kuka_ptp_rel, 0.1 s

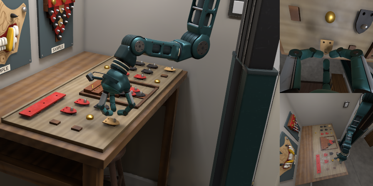R joints -33 1 101 8 -64 167, 387 216 56, 0 0 -100, -71 -70 0, 18, tips 0 -17 136, 15 9 136, -15 9 137. Torso joints 811. Base. Camera 329 1295 601, -2 -92 -39, -100 -1 7

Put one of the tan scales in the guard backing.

PTP_REL {A1 -0.02, A2 0.10, A3 -0.28, A4 0.11, A5 0.14, A6 -0.12}
GRIP(18.5)
